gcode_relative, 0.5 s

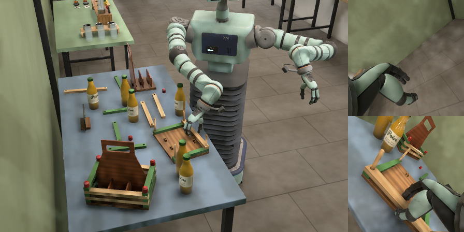R 663 -21 40, -1 1 -100, 66 -75 -1, 34, tips 13 16 104, 18 63 105, 4 63 105. L 472 446 162, 0 0 -100, -70 -72 0, 34, tips 13 -16 104, 18 -63 106, 3 -63 105. Base. Camera 2025 229 1019, -81 -20 -54, -24 97 -1

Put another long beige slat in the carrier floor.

T1 G91 G1 X-16.8 Y-18.9 Z74.4 A0.0 B0.0 C0.5 S43.8
T1 M100 (thumb) -0.1 -4.7 0.1
T1 M100 (index) 0.0 4.8 0.0
T1 M100 (middle) 0.0 4.8 0.1
T2 G91 G1 X0.0 Y0.0 Z0.0 A0.0 B0.0 C0.0 S34.5
